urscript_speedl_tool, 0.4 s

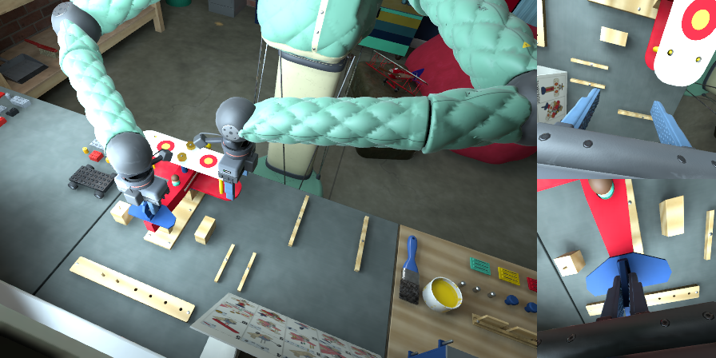R -248 690 427, -1 100 0, 94 0 -34, 9. L -26 613 466, 0 100 0, 35 0 94, 74. Base. Camera 854, 7 78 62, 100 -9 0

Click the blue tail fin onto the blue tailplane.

speedl(in_tool([0.001, 0.000, -0.019, 0.00, 0.00, 0.00]), a=5) # right
rq_move(199) # right
speedl(in_tool([0.000, 0.000, 0.000, 0.00, 0.00, 0.00]), a=5) # left
rq_move(83) # left
set_base([0.000, 0.000, 0.000])
